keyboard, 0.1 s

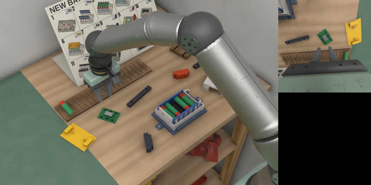R -116 980 849, 1 100 0, -77 0 -63, 26. Base. Camera 1065, 0 75 66, 100 0 0

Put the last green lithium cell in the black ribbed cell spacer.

> a22 f1
